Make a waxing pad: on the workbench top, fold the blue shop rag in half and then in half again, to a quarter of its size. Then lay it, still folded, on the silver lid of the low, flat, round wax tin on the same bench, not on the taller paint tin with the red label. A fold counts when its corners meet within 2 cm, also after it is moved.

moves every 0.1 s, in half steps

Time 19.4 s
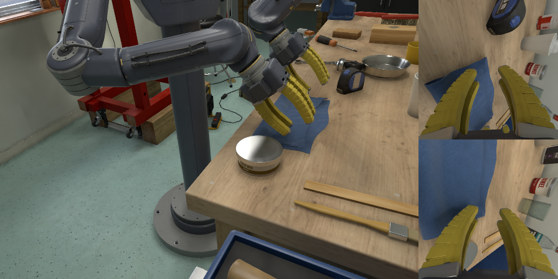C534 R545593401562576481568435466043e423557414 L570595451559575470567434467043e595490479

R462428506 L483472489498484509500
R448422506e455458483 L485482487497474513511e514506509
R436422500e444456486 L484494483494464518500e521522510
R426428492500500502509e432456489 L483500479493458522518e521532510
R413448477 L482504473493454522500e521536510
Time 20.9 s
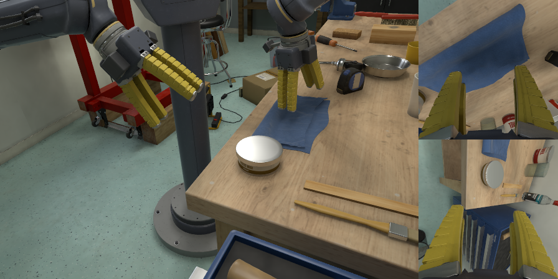C534 R478567376562576481568436466094e365535421 L555595432519598503572484568097e606514485

R401494453500500500508 L479508472491456523505
R401492451 L482510473493460522500
R403492452500500500507 L485514477494464520500
R410494455 L488520482495472513500
R419494461 L489524488496482509500
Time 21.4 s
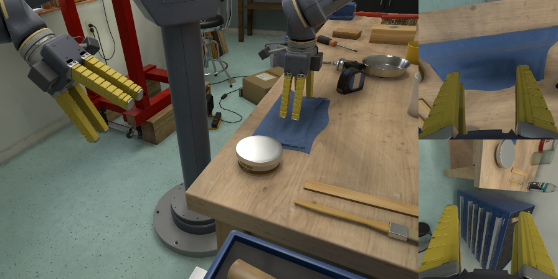C534 R453566364563576481568435466108e351530430 L551598426502600501548498588102e607525488

R438496471 L494526493497492505500
R463498482 L497524497498498502503
R484500491 L500514498
hold
hold
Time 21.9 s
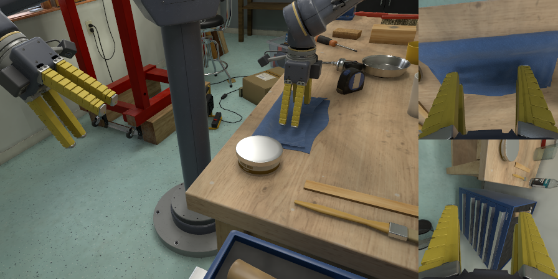C534 R446565361562576481568435466108e348528432 L550602425500600500546500589105e607529489

L500500502
hold
hold
hold
L487496505
L472492512
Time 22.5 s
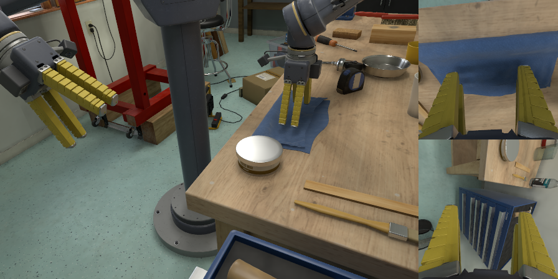C534 R446565361562576481568435466108e348528432 L550602426500600500546500589105e607529489

L459490519
L458492524
L466498520
L478504511
L489516505
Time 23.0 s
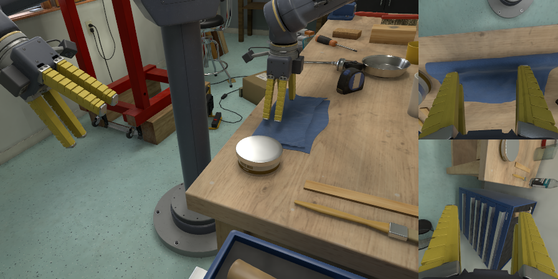C534 R446565361562576481568435466108e348528432 L541601430500600500546500589105e605529487

L497522503
L500522500e497522505
L502518500
L503512497500500500497
L507504496500500500496
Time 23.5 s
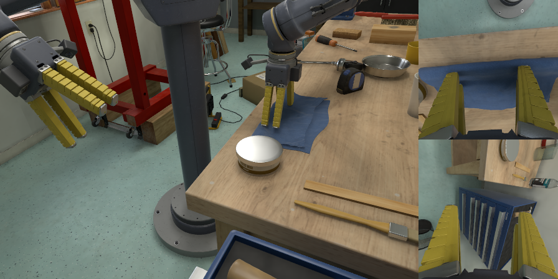C534 R446565361562576481568435466108e348528432 L540606430500600500546500589105e604533487

L511500493500500500508
L513500493
L507496496
L504488499
L500480500
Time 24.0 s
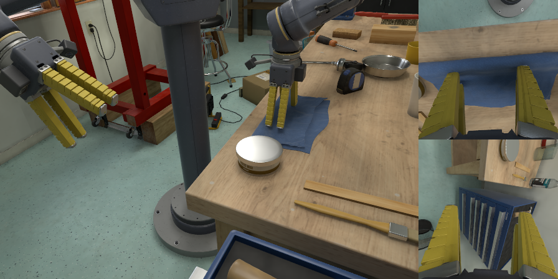C534 R446565361562576481568435466108e348528432 L543605429500600500546500589103e605532487

L502476500
L513480493
L527490486
L537504481
L537510481
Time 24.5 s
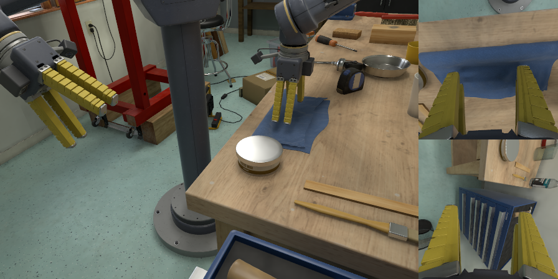C534 R446565361562576481568435466108e348528432 L547601427500600500546500589103e606529488

L524508488
hold
hold
hold
L500502500
L500508498
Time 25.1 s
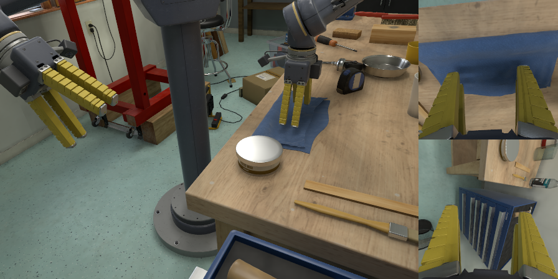C534 R446565361562576481568435466108e348528432 L550602425500600500546500589103e607529489

L500512500
L500512500
L500512500
L500512500
L500512500
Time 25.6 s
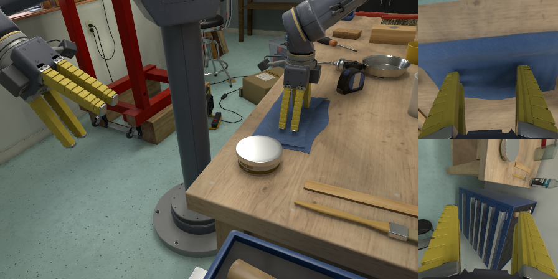C534 R446565361562576481568435466108e348528432 L550606425500600500546500589103e606531489

L500512500
L500512500
L500512500
L500512500
L500516502
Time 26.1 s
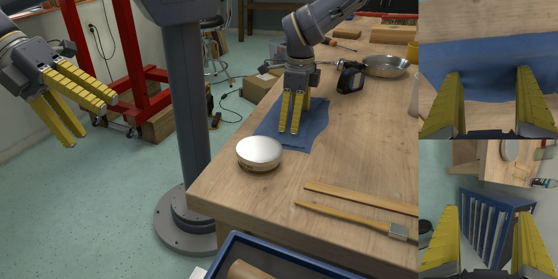C534 R446565361562576481568435466108e348528432 L550608425500600500546500589103e606533489

L500500500
hold
hold
hold
hold
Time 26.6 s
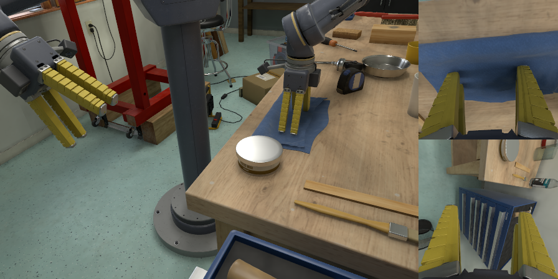C534 R446565361562576481568435466108e348528432 L550608425500600500546500589103e606532489

hold
L500502502500508500500
L499502504500520500500
L498502509500534500500
L496502509500548500500
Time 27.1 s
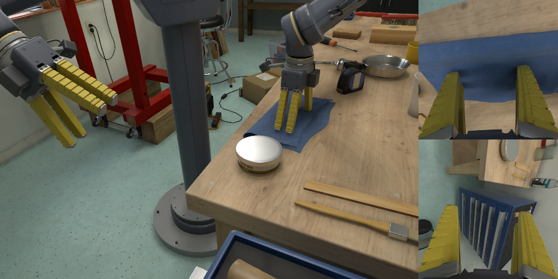C534 R446565361562576481568435466108e348528432 L550608426500600500561500579103e606531489

L496502511500560500500
L495502513500570500500
L495502515500578500500
L495502515500580500500e502482500
L493502516500580500500
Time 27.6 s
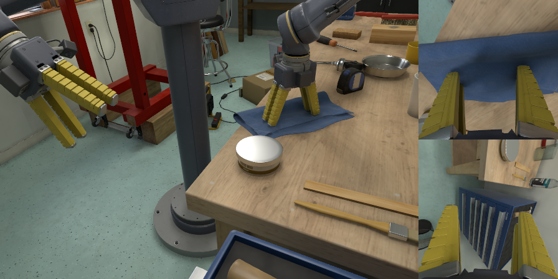C534 R446565361562576481568435466108e348528432 L549608430500600499596500526103e607525488

L493502516502580500500
L493502516502576500500
L495502513500572500500
L497502513500562500500
L496502509500550500500e488450484
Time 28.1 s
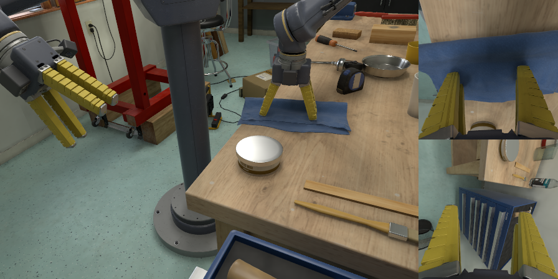C534 R446565361562576481568435466108e348528432 L547608433500600500594500465103e608519488

L494504508500534500500e475420473
L497502505500522500500e471416470
Le480448482
hold
L502502500
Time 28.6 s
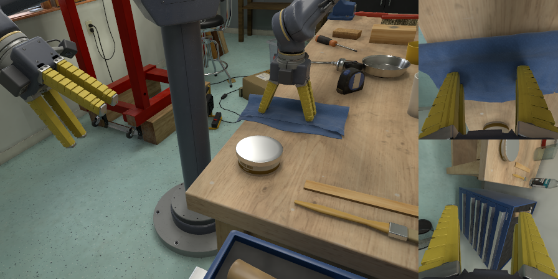C534 R446565361562576481568435466108e348528432 L547608434500600500588500452103e603504483

hold
L502500500
L500490500
L498476500500500498497e493472497
L487464505496500491500
L468460513490500482490
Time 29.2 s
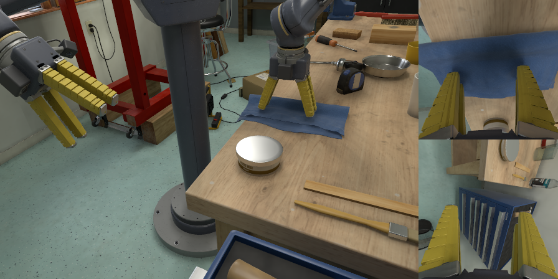C534 R446565361562576481568435466108e348528432 L546603435502600499588497452103e602499482

L442470523482500465500
L423482532476500450482e368450415
L412490536471502443500e337480406
L412492538469502443490e322512411
L424500534472500449500e315522425
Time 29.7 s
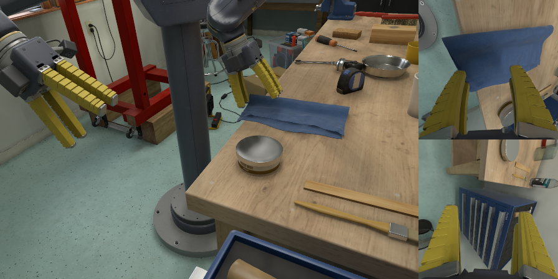C534 R446565361562576481568435466108e348528432 L527598443542588477577453457080e569492463

L438514524476498456500e319524444
L464538514486500473500e378538468
L485556505495500489500e443552484
L500554500e486548493
L502540500
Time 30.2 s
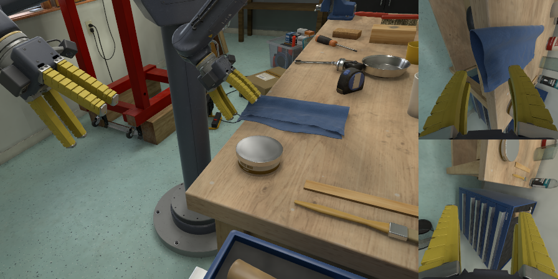C534 R446565361562576481568435466108e348528432 L519608446559574468565433465080e543502455

L502520500
hold
hold
L500500500
hold
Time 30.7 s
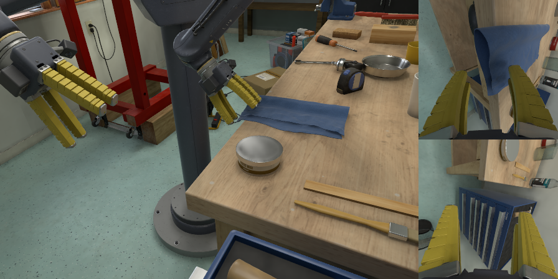C534 R446565361562576481568435466108e348528432 L519611446559574468565433464080e543504455

L507504496
L517506492
L529508485
L534508480
L534504480
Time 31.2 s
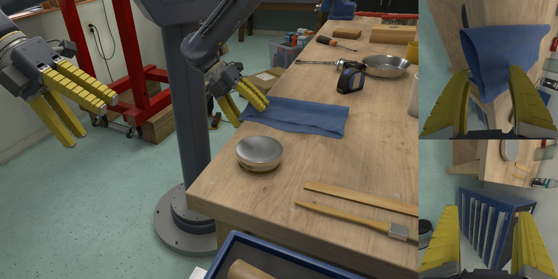C534 R446565361562576481568435466108e348528432 L525612442559574468565433464080e547504455

L529498483500500500486
L520492489
L509486496500500500472
L498482502
L493480504500500500472
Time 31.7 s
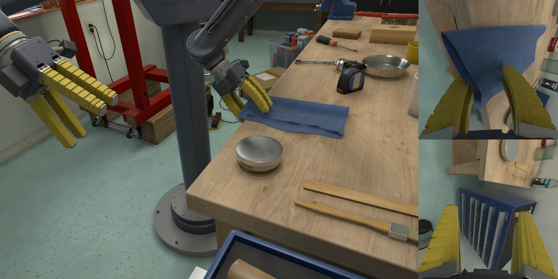C534 R446565361562576481568435466108e348528432 L528610441559575469565433464052e551501456

L491478504e498488500
L491476504498500498479
L487478507
L485482507500500500477
L485488507
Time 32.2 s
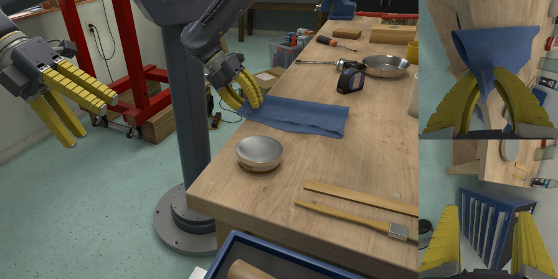C534 R446565361562576481568435466108e348528432 L524605443559575468565433464013e549498456

L485498507500500500481
L487504507
L489508507
L491510506
L491510504
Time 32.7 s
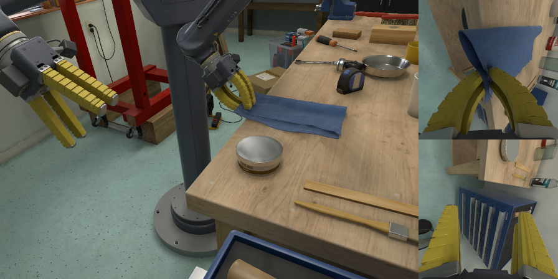C534 R446565361562576481568435466108e348528432 L521606445559574468565433464001e546499456

hold
L500502500
hold
hold
hold
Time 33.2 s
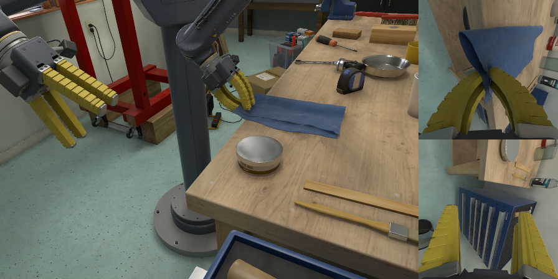C534 R446565361562576481568435466108e348528432 L521607445559574468565433464000e545500455

hold
hold
L498490500
L498476500
L497456503
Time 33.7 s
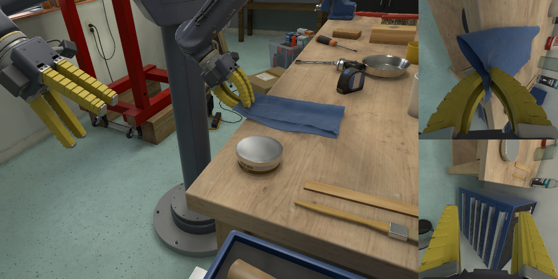C534 R446565361562576481568435466108e348528432 L521604445559574468565433464000e545498456

L497440503e508452508
L495428503e508444510
L493426504e507440513
L491424504e501438514
L487424507e499438515
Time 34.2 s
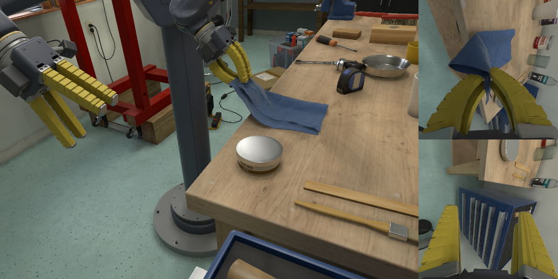C534 R446565361562576481568435466108e348528432 L519585446559574468565433464000e547483459

L484426510e495442515
L480432511e491448516
L485448507
L491468504
L497486503
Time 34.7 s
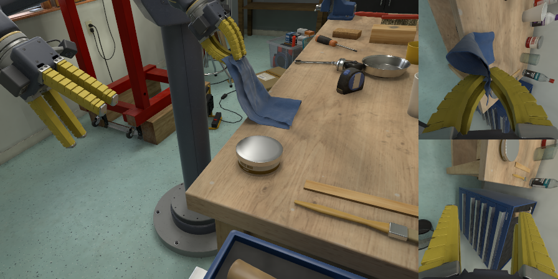C534 R446565361562576481568435466108e348528432 L515571448559574468565433464000e546471462

hold
hold
hold
hold
hold
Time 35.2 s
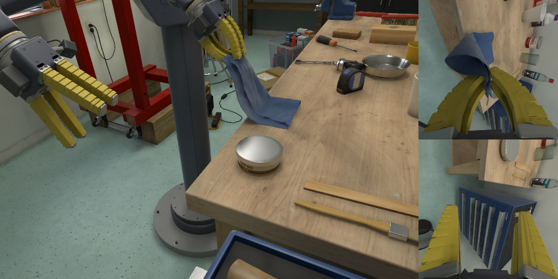C534 R446565361562576481568435466108e348528432 L515571448559574468565433464000e546471462

hold
hold
hold
hold
hold
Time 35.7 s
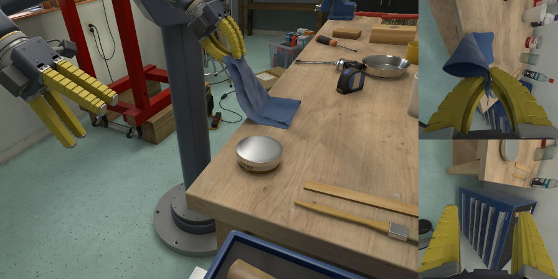C534 R446565361562576481568435466108e348528432 L515571448559574468565433464000e546471462

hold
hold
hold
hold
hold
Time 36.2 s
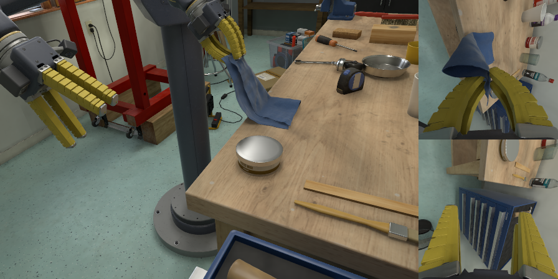C534 R446565361562576481568435466108e348528432 L515571448559574468565433464000e546471462

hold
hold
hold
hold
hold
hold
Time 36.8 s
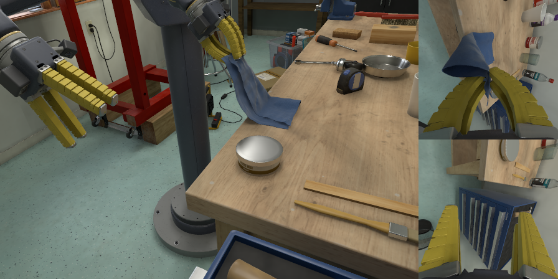C534 R446565361562576481568435466108e348528432 L515571448559574468565433464000e546471462

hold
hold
L495500503
L489500505
L485500507
L487500507
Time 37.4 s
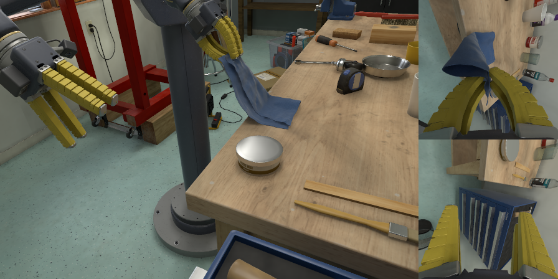C534 R446565361562576481568435466108e348528432 L513571449559574468565433464000e544471462

L491500506
hold
L500500500
hold
hold
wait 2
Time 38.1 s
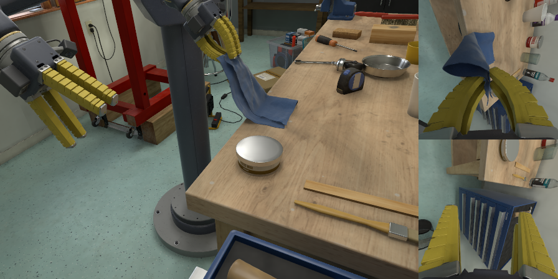C534 R446565361562576481568435466108e348528432 L512571450559574468565433464000e543471462

hold
hold
hold
hold
hold
hold
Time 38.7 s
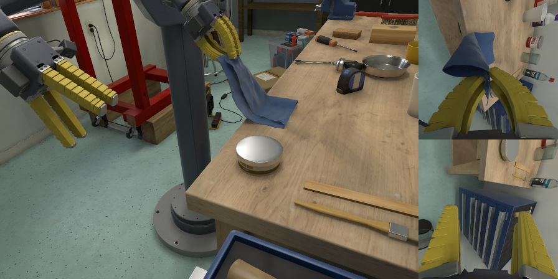C534 R446565361562576481568435466108e348528432 L512571450559574468565433464000e543471462

hold
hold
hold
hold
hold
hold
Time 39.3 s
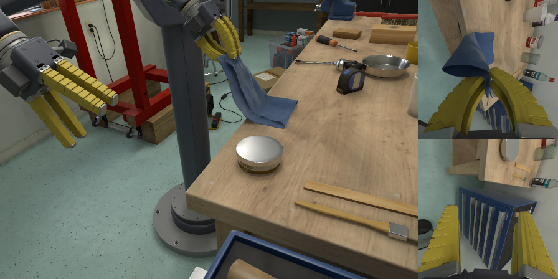C534 R446565361562576481568435466108e348528432 L512571450559574468565433464000e543471462

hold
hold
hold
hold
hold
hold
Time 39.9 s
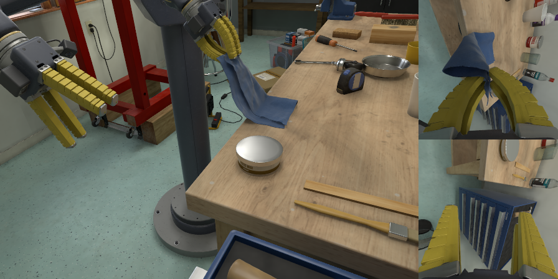C534 R446565361562576481568435466108e348528432 L512571450559574468565433464000e543471462

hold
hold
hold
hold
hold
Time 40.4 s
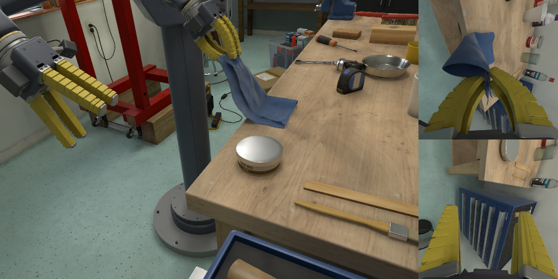C534 R446565361562576481568435466108e348528432 L512571450559574468565433464000e543471462

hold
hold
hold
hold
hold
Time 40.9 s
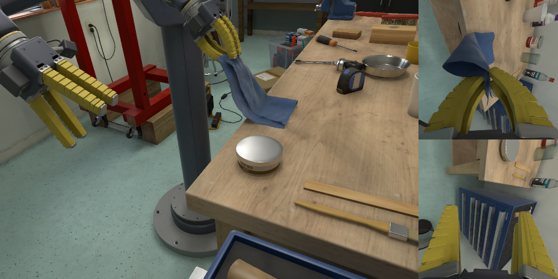C534 R446565361562576481568435466108e348528432 L512571450559574468565433464000e543471462

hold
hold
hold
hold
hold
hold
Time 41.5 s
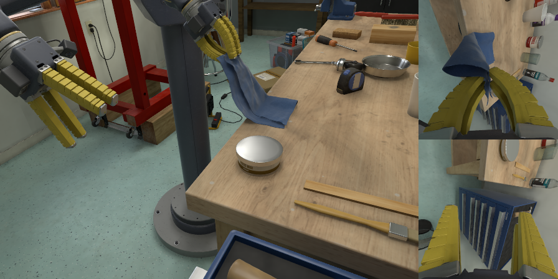C534 R446565361562576481568435466108e348528432 L512571450559574468565433464000e543471462

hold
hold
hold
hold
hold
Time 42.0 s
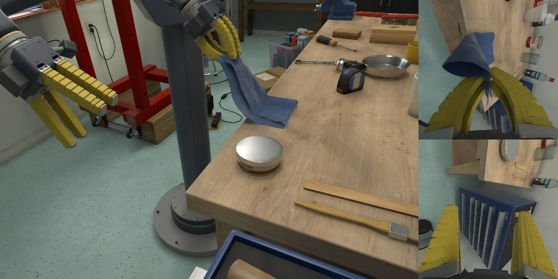C534 R446565361562576481568435466108e348528432 L512571450559574468565433464000e543471462

L507508494
L514520491
L529540481
L539554475e529542491
L548560469e537546492
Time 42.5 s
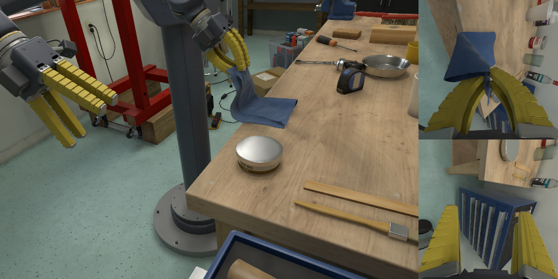C534 R446565361562576481568435466108e348528432 L519580445559574468565433464000e547476461

L552558468e538544496
L555552469e541538499
L555548469
L549542472
L544536476
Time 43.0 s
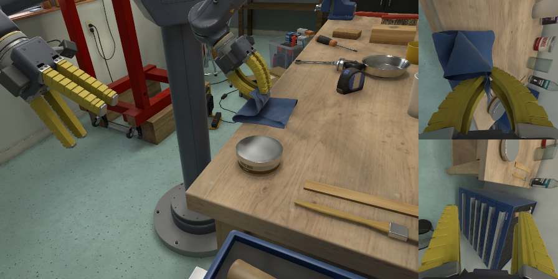C534 R446565361562576481568435466108e348528432 L533593437559574468565433464000e557486460

L538532479
L537530481
L533530482
L533526482
L527524486
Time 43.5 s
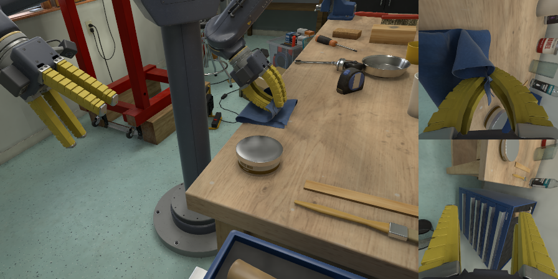C534 R446565361562576481568435466108e348528432 L542601432559574468565433464000e563492461

L522518489500500500520e519518504
L513508493
L507500496500500500538
L503494497
L507492494500500500529
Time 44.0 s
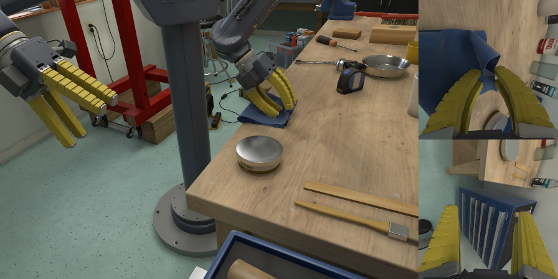C534 R446565361562576481568435466108e348528432 L545602431559574468565433464031e566493462

L509490494
L511490493
L511490493
L511490495
hold
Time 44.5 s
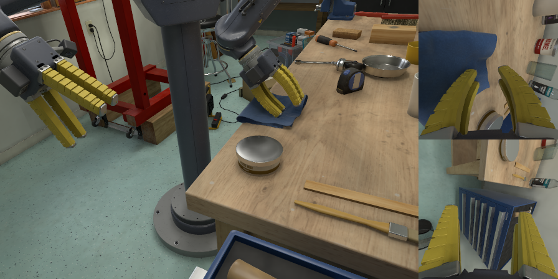C534 R446565361562576481568435466108e348528432 L547599429559574468565433464042e568491463

L502498500
hold
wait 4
L497490503
L491476504
L480460511
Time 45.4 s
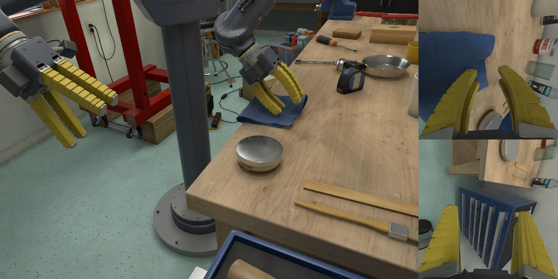C534 R446565361562576481568435466108e348528432 L547597430559574468565433464042e568489463

L469454517500500498507
L451464529496500491500e445476486
L434482542490500484515
L417496551489500480500
L417500551489500478500e364518469
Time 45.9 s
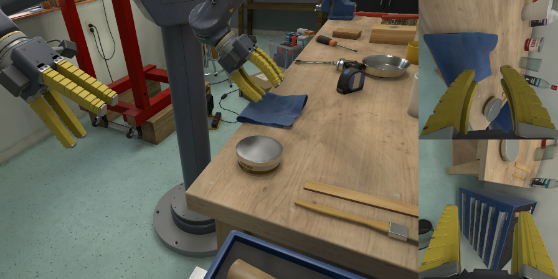C534 R446565361562576481568435466108e348528432 L533589438565567464558426468057e550484459

L446502535493500485500e420526481
L480502513e488528492
L498502502500498500508e522526497
L473504516496498493500e475534491
L439508538492500483503e407540486
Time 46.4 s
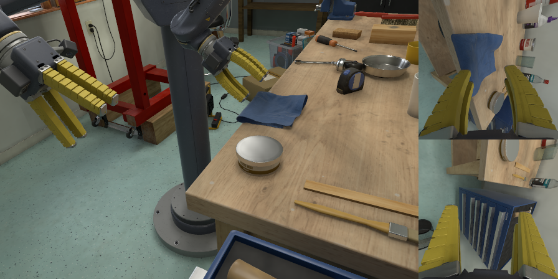C534 R446565361562576481568435466108e348528432 L524590444571560462552420471067e539491456

L432524542490500482500e391554488
L454544531493500485500e436584490
L486560511496500493500e484590493
L504566499e505574497
L511554493e506550499
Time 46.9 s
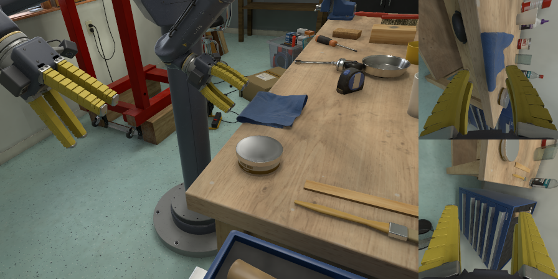C534 R446565361562576481568435466108e348528432 L514601450576550459544413476070e525509454

L511540495e506534501
L507520496
L502508500
hold
hold
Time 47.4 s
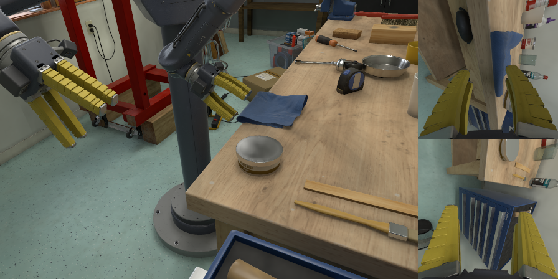C534 R446565361562576481568435466108e348528432 L516607450576550459544413476070e526514454

L502488500499494504497
L502472500498488509492
L505446497494476518500
L509426496492466526484e573438504
L519416492491458533500
